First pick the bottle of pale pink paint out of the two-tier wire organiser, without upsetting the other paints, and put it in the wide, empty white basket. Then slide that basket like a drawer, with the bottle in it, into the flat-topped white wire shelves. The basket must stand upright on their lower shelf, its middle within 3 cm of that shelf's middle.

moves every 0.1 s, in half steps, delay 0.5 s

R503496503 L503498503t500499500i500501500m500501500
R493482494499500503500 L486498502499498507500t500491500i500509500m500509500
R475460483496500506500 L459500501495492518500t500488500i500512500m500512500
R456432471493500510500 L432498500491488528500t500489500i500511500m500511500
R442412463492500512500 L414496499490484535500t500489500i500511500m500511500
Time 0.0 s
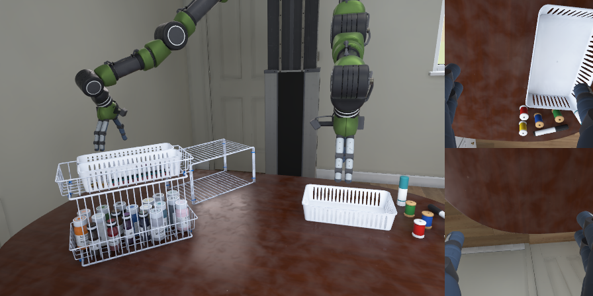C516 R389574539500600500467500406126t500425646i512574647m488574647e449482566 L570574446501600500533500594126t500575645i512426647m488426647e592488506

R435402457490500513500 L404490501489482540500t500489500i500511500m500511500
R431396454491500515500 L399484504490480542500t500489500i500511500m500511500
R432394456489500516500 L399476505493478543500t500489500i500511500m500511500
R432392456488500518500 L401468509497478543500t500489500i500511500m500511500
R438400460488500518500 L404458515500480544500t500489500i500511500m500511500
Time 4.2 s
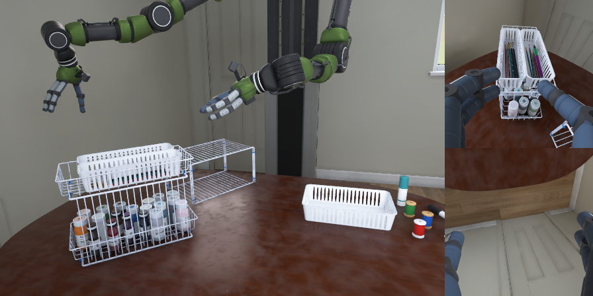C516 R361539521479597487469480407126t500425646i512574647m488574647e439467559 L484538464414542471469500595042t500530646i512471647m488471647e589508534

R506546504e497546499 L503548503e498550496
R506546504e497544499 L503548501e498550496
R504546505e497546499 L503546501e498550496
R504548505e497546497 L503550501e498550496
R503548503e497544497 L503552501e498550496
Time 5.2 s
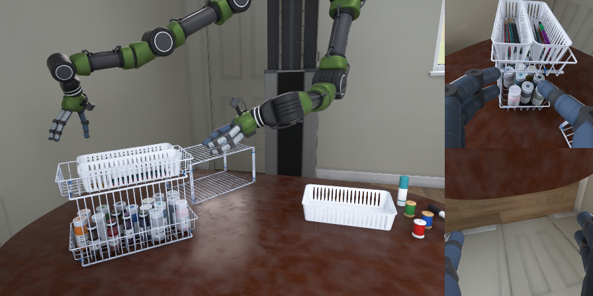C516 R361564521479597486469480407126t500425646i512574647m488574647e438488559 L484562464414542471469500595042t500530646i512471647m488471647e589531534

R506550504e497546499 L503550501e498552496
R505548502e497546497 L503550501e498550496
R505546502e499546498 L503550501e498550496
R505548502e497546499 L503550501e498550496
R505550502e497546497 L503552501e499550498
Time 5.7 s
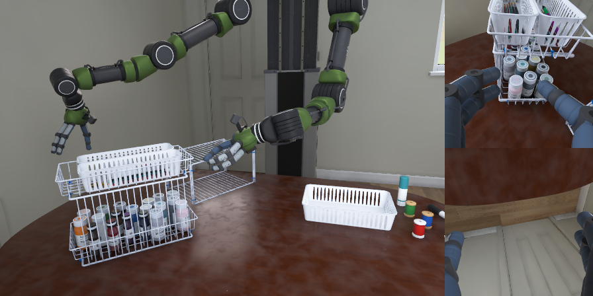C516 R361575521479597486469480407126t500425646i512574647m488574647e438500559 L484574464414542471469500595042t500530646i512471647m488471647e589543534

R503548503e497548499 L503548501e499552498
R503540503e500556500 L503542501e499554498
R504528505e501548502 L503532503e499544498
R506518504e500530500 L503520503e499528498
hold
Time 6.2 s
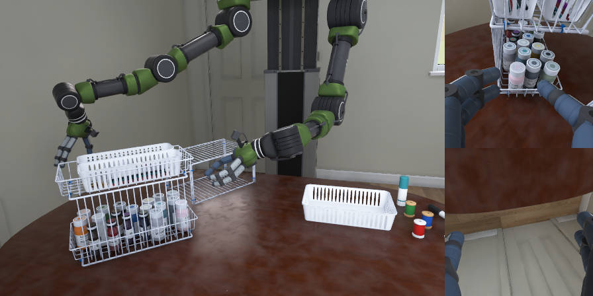C516 R361587521479597486469480407126t500425646i512574647m488574647e438511559 L484585464414542471469500595042t500530646i512471647m488471647e589554534

hold
R505498502
hold
hold
L475510494500498500500
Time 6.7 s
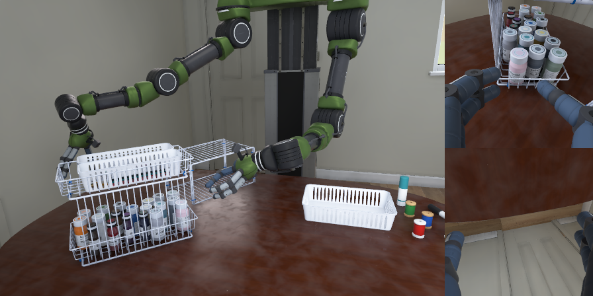C516 R361595521479597486469480407126t500425646i512574647m488574647e439523559 L485594464414542471469500595042t500530646i512471647m488471647e589565534

L450524485
L429534479500498500500
L426538476500498500500
L433534477
L444528481500498500500
L457520486
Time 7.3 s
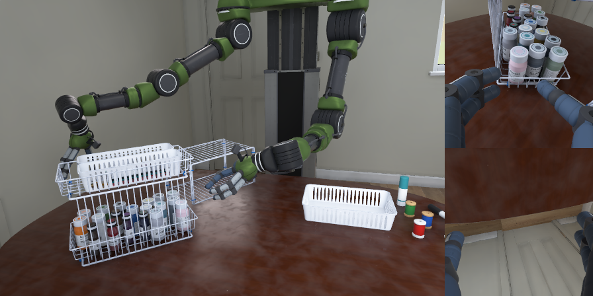C516 R361596521479597486469480407126t500425646i512574647m488574647e439523559 L484595464414542471468500595042t500530646i512471647m488471647e588565533

L469514490
hold
hold
L501498502
Lt500496500i500505500m500505500
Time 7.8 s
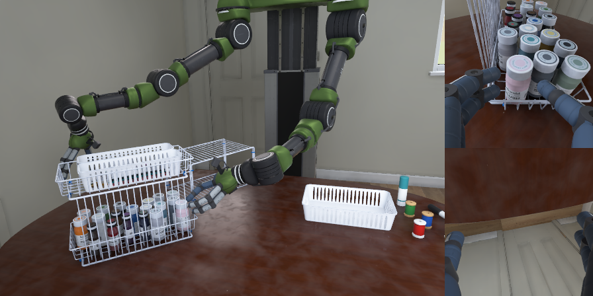C516 R361596521479597487469480407126t500425646i512574647m488574647e439523559 L468602459414542470467500595042t500530646i512471647m488471647e576554523

Lt500495500
Lt500495500i500505500m500505500
Lt500495500i500505500m500506500
Lt500495500i500505500m500505500
Lt500495500i500506500m500506500
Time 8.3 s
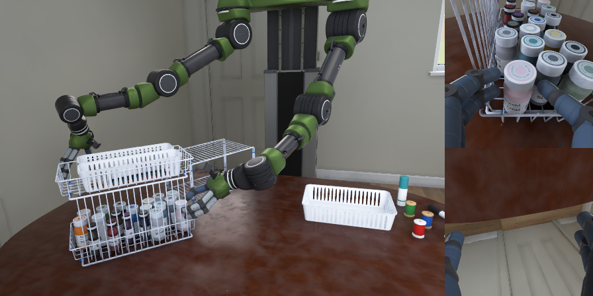C516 R361596521479597486469480407126t500425646i512574647m488574647e439523559 L464605458414542470467500594042t500530646i512471647m488471647e571548518

Lt500497499i500503499m500503499
Lt500492497i500506498m500506498
Lt500487495i500509496m500509496
Lt500487495i500510496m500510496
Lt500487496i500511497m500511497
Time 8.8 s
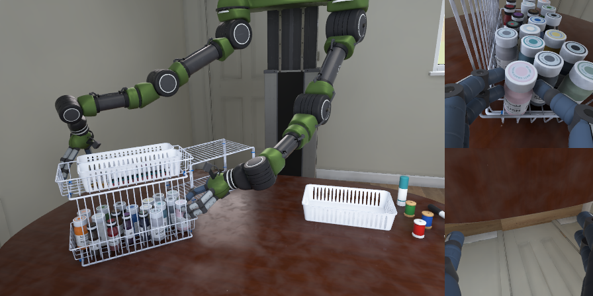C516 R361596521479597486469480407126t500425646i512574647m488574647e439523559 L464605457414542470467500594030t500524646i512477647m488477647e570548518

hold
hold
L503472503
L505446502
L506426504
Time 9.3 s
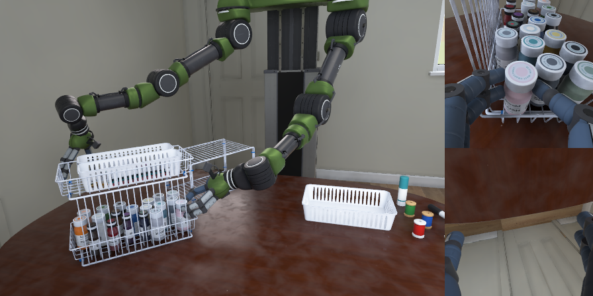C516 R361596521479597486469480407126t500425646i512574647m488574647e439523559 L464605457414542470467500594027t500522645i512478646m488478646e570548518

L511424506
L522438510
L537456514
L565472523
L588478531
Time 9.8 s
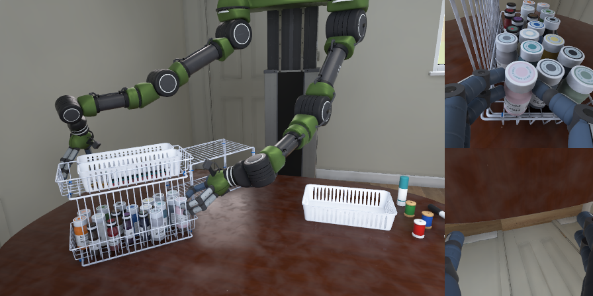C516 R361596521479597487469480407126t500425646i512574647m488574647e439523559 L464601457415542470467500594027t500522645i512478647m488479647e572550520

L608482531501498502500
L619486526501496502500
L626492516501494502500
L629494510499492503500
L632490507499488503500
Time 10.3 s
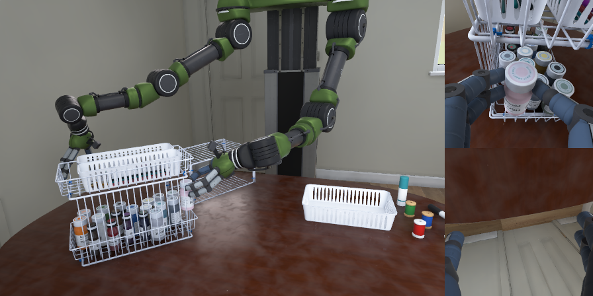C516 R361596521479597487469480407126t500425646i512574647m488574647e439523559 L470589460415543470467500594027t500522645i512478647m488479647e579558526

L633486508499486503500
L633480513500486504500
L631476514498484505500
L630474516499484507500
R503496503 L630472516498482505500
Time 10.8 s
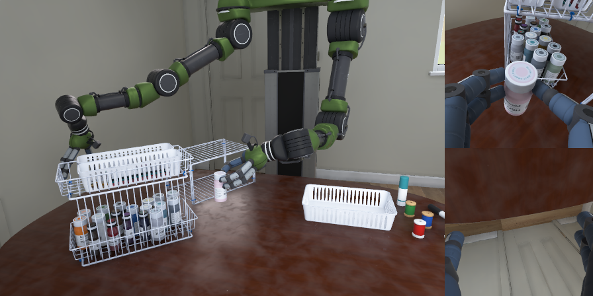C516 R361596521479597486469480407126t500425646i512574647m488574647e439523559 L495587464415542467464500593027t500522645i512478647m488479647e595569539

L630474516498480505500
L630476516498478505500
L632484516497478503500
L631490514498476501500
L632500511499474498500
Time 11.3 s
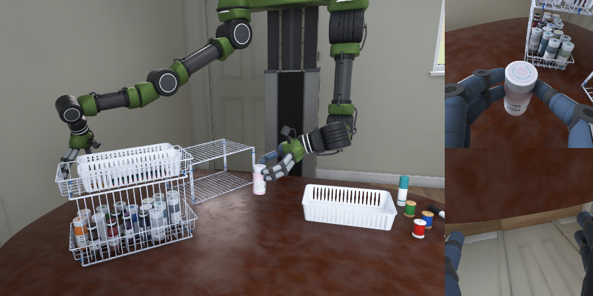C516 R361596521479597486469480407126t500425646i512574647m488574647e439523559 L523583466418539458453499589027t500522645i512478647m488479647e608574554

L632510511501474497500
L630522512503474497500
L627530514504474494500
L611532514506476493500
L592530514504480494500
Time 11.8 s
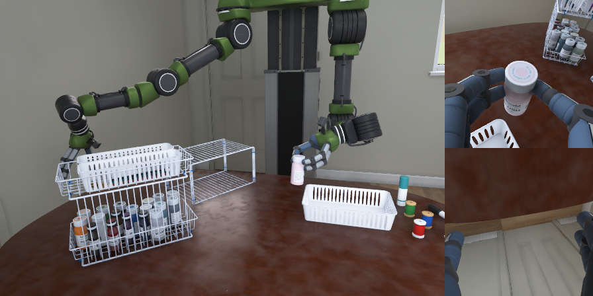C516 R361596521479597486469480407126t500425646i512574647m488574647e439523559 L552578469425537445440499580027t500522645i512478647m488479647e614575570

L559520509503486497500
hold
hold
hold
hold
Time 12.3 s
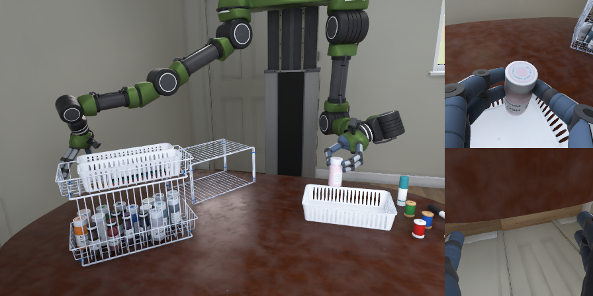C516 R361596521479597486469480407126t500425646i512574647m488574647e439523559 L579582472438540433426499568027t500522645i512478647m488479647e611574581

hold
hold
L502500499
hold
hold
L503500501
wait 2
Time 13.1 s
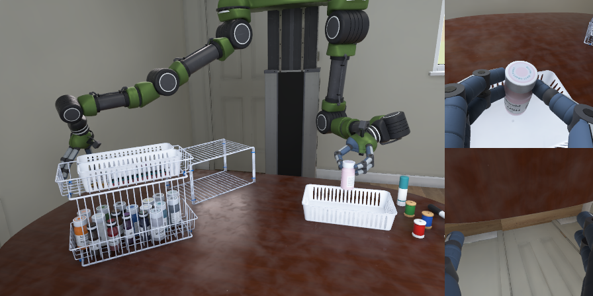C516 R361596521479597486469480407126t500425646i512574647m488574647e439523559 L586585473443542430422500563027t500522645i512478647m488479647e610574583

L503526501
L503552501
L503574501
L503580501
L503574503
L503564503
L501548502
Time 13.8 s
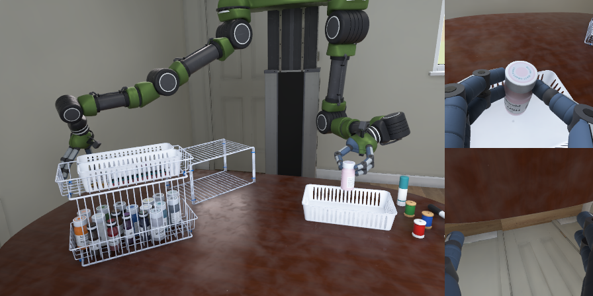C516 R361596521479597486469480407126t500425646i512574647m488574647e439523559 L586586473443542430422500563027t500522645i512478647m488479647e610574583

L501534502t500491497i500508497m500508497
L503518501t500497499i500503499m500503499
Lt500501500i500499500m500499500
L503502501t500502500i500498500m500498500
Lt500503500i500497500m500496500
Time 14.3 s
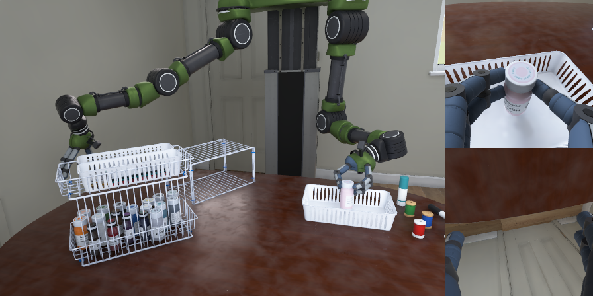C516 R361596521479597486469480407126t500425646i512574647m488574647e439523559 L586602473443542430422500563027t500522645i512478647m488479647e609574584

Lt500504500i500496500m500496500
Lt500510500i500490500m500489500
Lm500491500
hold
hold
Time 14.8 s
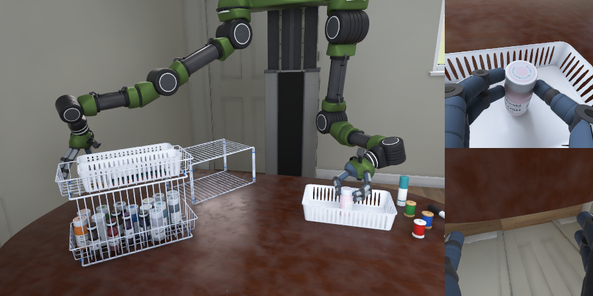C516 R361596521479597486469480407126t500425646i512574647m488574647e439523559 L586607473443542430422500563030t500525645i512477647m488477647e609574583

hold
hold
L503498501
R503488503e499488498 L503490501e501492497
R503472503e499472498 L503474501e501476497
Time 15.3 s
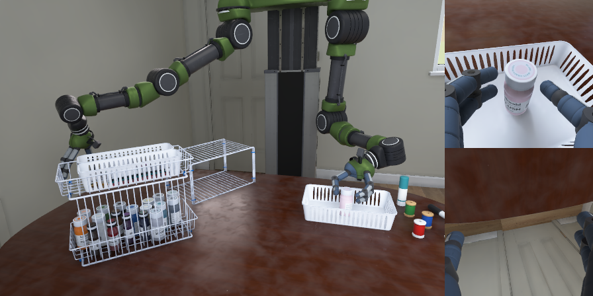C516 R361596521479597486469480407126t500425646i512574647m488574647e439523559 L586607473443542430422500563050t500534645i512467647m488467647e609574584

R503454501e500458500 L503456501e501460497
R503438503e502454499 L503442501e502452499
R505436502e502452499 L503438501e502450499
R505440502e500450500 L501442502e502448499
R505444502e499444498 L501446502e501448497
R503446501e497442499 L503448501e501448497
R503452501e497440497 L503456501e501448497
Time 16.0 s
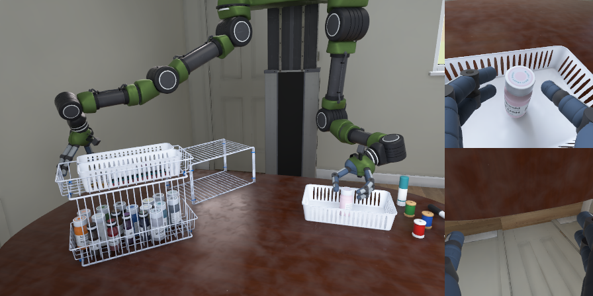C516 R361592521479597487469480407126t500425646i512574647m488574647e439519559 L586603473443542430422500563052t500535645i512466647m488466647e609571584

R503468501e497446497 L503470501e501458497
hold
hold
hold
hold
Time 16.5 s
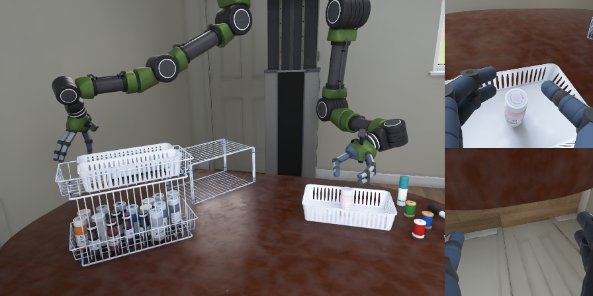C516 R361580521479597486469480407126t500425646i512574647m488574647e439509559 L586590473443542430422500563052t500535645i512466647m488466647e609559584

L502500505498506490500t500495501i500505500m500505500
L504502509495512478500
L505502515491516469500t500495500i500505500m500505500
R503496503 L506502517491518465500t500494500i500505500m500505500
L505502522490520463500t500497499i500502499m500502499
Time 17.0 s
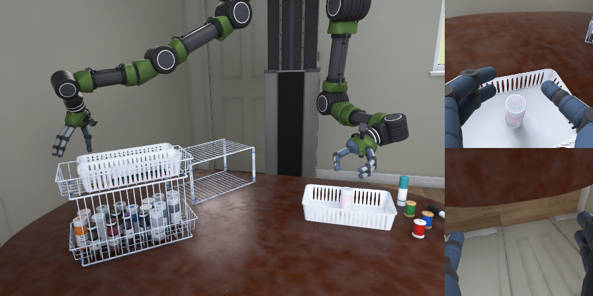C516 R361576521479597486469480407126t500425646i512574647m488574647e439503559 L586587473443542430422500563052t500535645i512466647m488466647e610554584

L506500524491520460500t500493499i500505499m500505499
L508496527491520460500t500498500i500502500m500502500
L507494530490518458500t500494498i500505499m500505499
L507492530488518459500t500502500i500500501m500500501
L506490532488518459500
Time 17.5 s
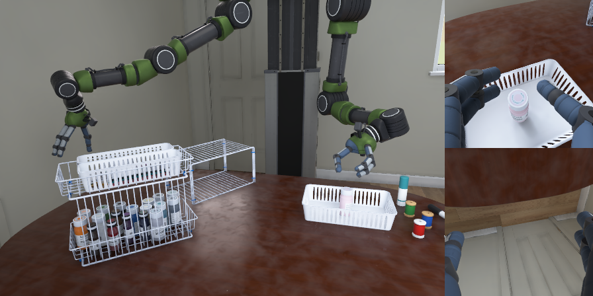C516 R361576521479597486469480407126t500425646i512574647m488574647e439502559 L587588475444548432429514569041t500529646i512471647m488471647e610554584

L506488532489518461500t500503501
L508486532490518458500
L509488529490518458500
L510492528490518458500
L511498524491518460500
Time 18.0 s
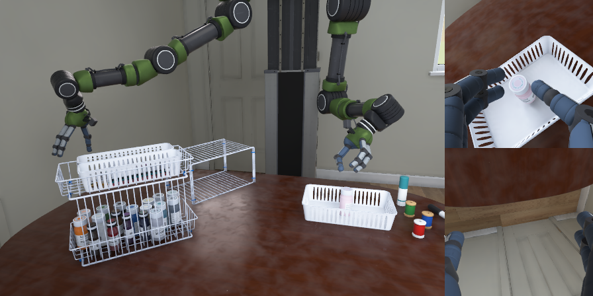C516 R361576521479597486469480407126t500425646i512574647m488574647e439503559 L588587480451559436448539576030t500523644i512476646m488476646e610553588

L509504520492520462500
L508512514494522461500
L507520510494524461500
L506528504496524462500
L504536500499524463500
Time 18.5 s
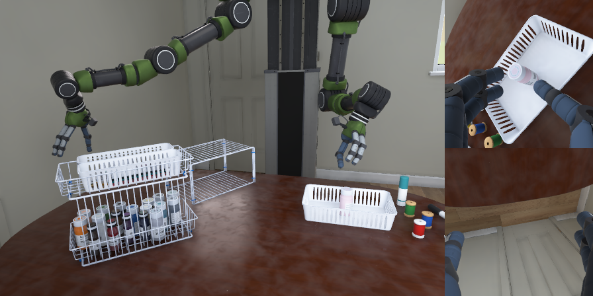C516 R361576521479597486469480407126t500425646i512574647m488574647e439503559 L589585487462568437474558577034t500526645i512474647m488474647e613552594

L501538497501522467500
L501534497500520471500
L502522499501512482500
L502510499500506491500
hold
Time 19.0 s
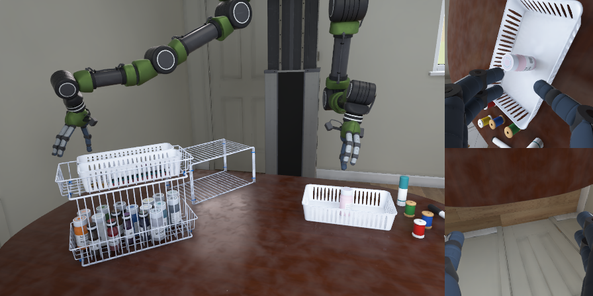C516 R361576521479597486469480407126t500425646i512574647m488574647e439503559 L591588490473574439505565576034t500526645i512474647m488474647e617551595

hold
hold
L504526500
L506552499
L507570501
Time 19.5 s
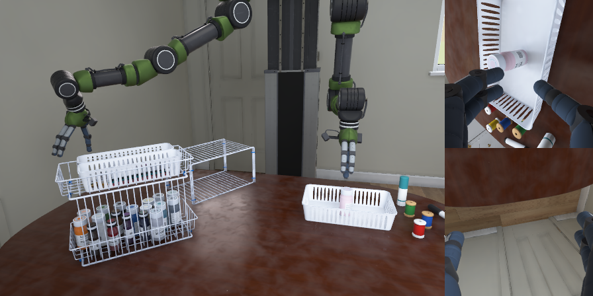C516 R361576521479597486469480407126t500425646i512574647m488574647e439503559 L591595489479579442526562574034t500526645i512474647m488474647e620552591

L505570502500500500500t500497500i500505499m500505499
L503564503t500496500
L503552501t500496501i500505500m500505500
L501532502t500495499i500505499m500505499
Lt500498500i500501500m500501500
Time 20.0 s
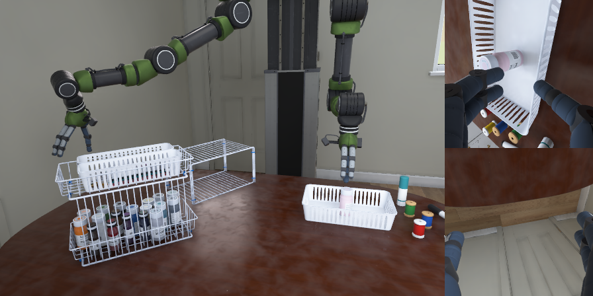C516 R361576521479597486469480407126t500425646i512574647m488574647e439503559 L591600489479579442527562574034t500526645i512474647m488474647e620552592

L503504501
L503500501t500497500i500503500m500503500
Lt500496500i500504500m500504500
Lt500496500
Lt500496500i500504500m500504500
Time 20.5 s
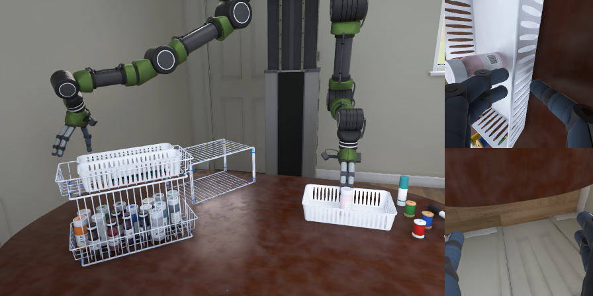C516 R361576521479597486469480407126t500425646i512574647m488574647e439503559 L591612489479579442527561574023t500521645i512481646m488481646e620552592

Lt500496500i500504500m500504500
Lt500496500i500504500m500504500
Lt500496500i500504500m500504500
Lt500496500i500504500m500504500
Lt500496500i500504500m500504500
Lt500496500i500504500m500504500
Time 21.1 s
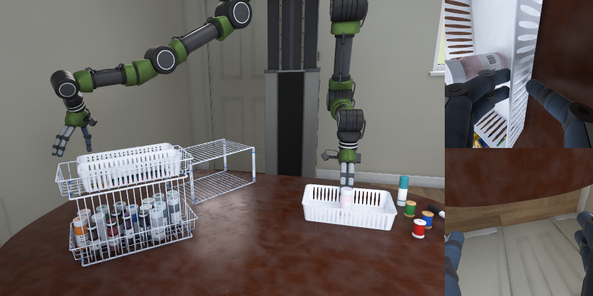C516 R361576521479597486469480407126t500425646i512574647m488574647e439503559 L592612489479579442527561574015t500516645i512484646m488484646e620552592

Lt500496500i500505500m500504500
Lt500496498i500503499m500503499
Lt500485492i500512494m500512494
Lt500475484i500520489m500520489
Lt500473482i500522487m500522487
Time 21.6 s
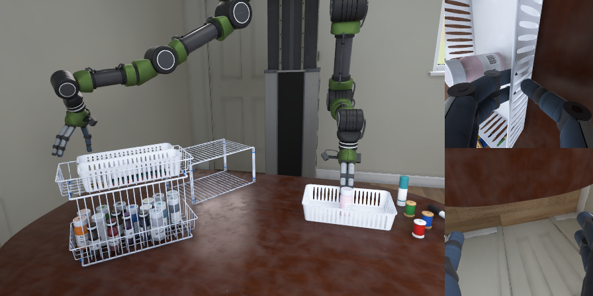C516 R361576521479597486469480407126t500425646i512574647m488574647e439503559 L592612489479579442527561574002t500510645i512490646m488490646e620552592

Lt500475484i500523488m500522488
Lt500477486i500523487m500523487
Lt500478487
hold
hold
L497486503500508500500
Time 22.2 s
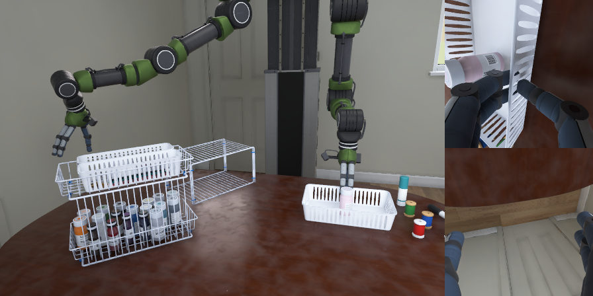C516 R361576521479597486469480407126t500425646i512574647m488574647e439503559 L592612489479579442527561574000t500505642i512492646m488492646e620552592

L493474503500518500500
L485474505498530501500
L480484505498538501500
L476492504498544501500t500479488i500524486m500524487
L475496502500546500500
L472498501500546500500
L472500501500546500500
L471500498498546501500
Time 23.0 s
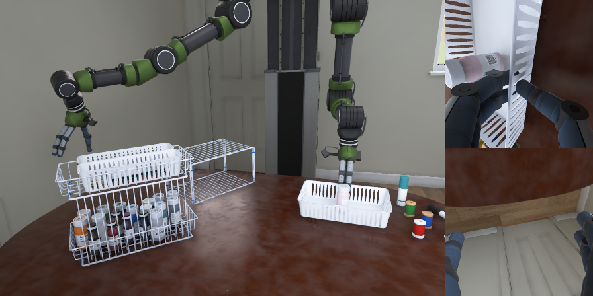C516 R361576521479597486469480407126t500425646i512574647m488574647e439503559 L590609489475579444533561572000t500505642i512492646m488492646e619552592

L468498497499546503500
L465498496499546503500
L464498494500546500500
L462500493500546500500
L460498489500546500500
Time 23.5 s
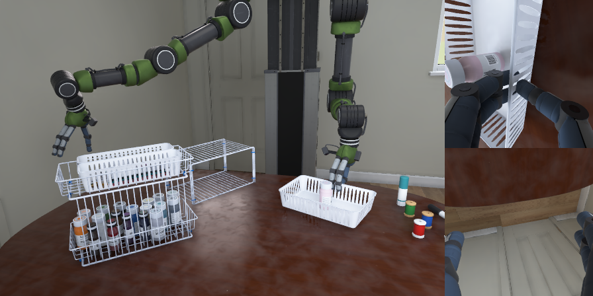C516 R361576521479597486469480407126t500425646i512574647m488574647e439503559 L583608490458579456555561557000t500505642i512492646m488492646e619553588

L458498490499546503500t500480489i500525485m500524486
L456498489499546503500
L451498489499546503500
L451498489500546500500
L449498488500546500500
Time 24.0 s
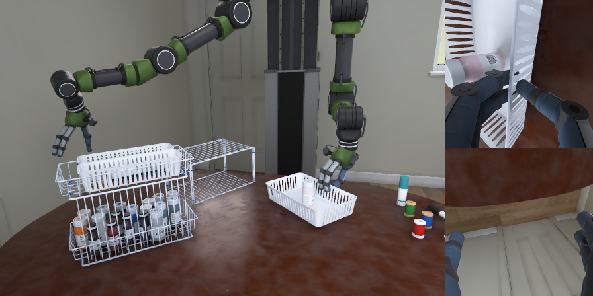C516 R361576521479597486469480407126t500425646i512574647m488574647e439503559 L575608489445579473571561534000t500505642i512492646m488492646e617554581

L447498489500546500500
L444498488499546503500
L442498489499546503500
L438498488501546502500
L436496489500546500500
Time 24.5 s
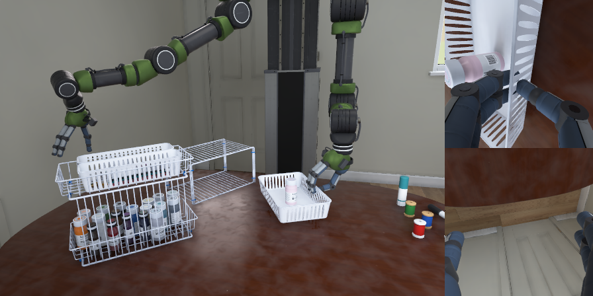C516 R361576521479597486469480407126t500425646i512574647m488574647e439503559 L564608487439579494579561508000t500505642i512493646m488492646e614555570

L434496490500546500500t500480490m500525485
L432498491498546501500
L431498492499546503500
L429498492499544503500
L425496494501544502500
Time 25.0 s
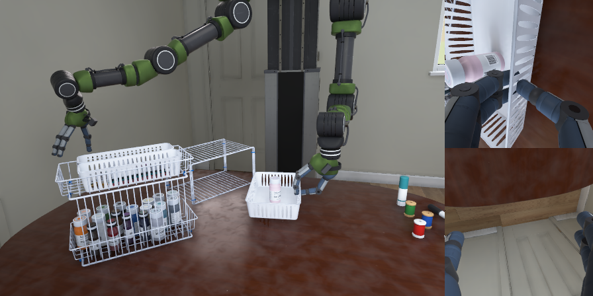C516 R361576521479597486469480407126t500425646i512574647m488574647e439503559 L552609485440579516576562480000t500505642i512493646m488492646e609555558

L424498497500544500500
L431496498500542500500
L440498498498536501500
L462496499
L483496501499510503500
